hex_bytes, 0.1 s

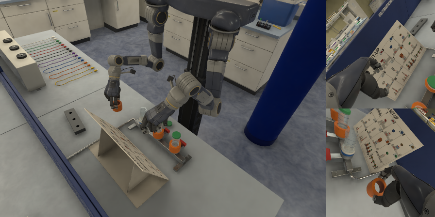R -233 771 859, 0 100 0, -11 0 -99, 51, tips 15 15 124, 24 80 126, 6 81 125, -10 42 56, -22 42 51. L -6 613 539, 0 100 0, 95 0 32, 56, tips 15 -11 124, 24 -82 126, 6 -82 125, -10 -40 66, -22 -39 59. Base. Camera 895, 3 68 73, 100 -4 0

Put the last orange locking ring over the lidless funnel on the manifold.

86883A7147FC7ED7799FB8008008008008008008008008008008008008008008008008008008008008006A3800800800800800800800800800800800800800800800800800800
